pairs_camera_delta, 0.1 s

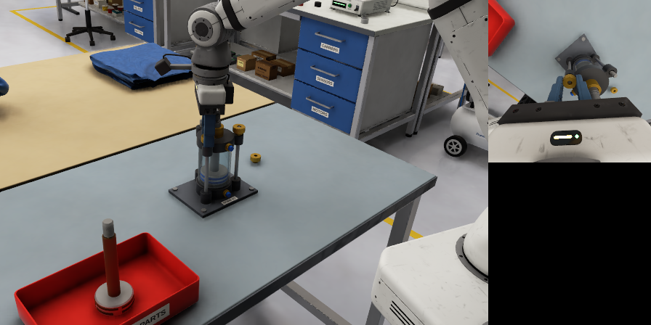R -72 -51 975, -7 87 50, -17 -50 85, 25. Camera 611, 7 -86 -50

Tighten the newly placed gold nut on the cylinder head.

position x=+0 y=+0 z=+0 rotation rx=-2.1 ry=+27.2 rz=+15.7 grip=-25
